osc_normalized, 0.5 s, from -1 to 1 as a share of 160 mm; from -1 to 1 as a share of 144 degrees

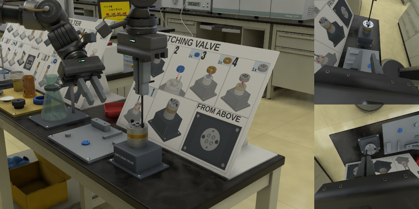R 600 -68 189, 0 0 -100, -18 98 0, 3. L 570 113 124, 7 -78 -62, -100 -9 0, 24. Base. Camera 194 -764 423, 51 80 -32, 84 -54 0

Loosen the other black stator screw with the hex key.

[0.000, 0.001, -0.024, 0.000, 0.000, 0.000, 1.00, 0.000, 0.000, 0.000, 0.000, 0.000, 0.000, 0.56, 0.000, 0.000, 0.000]
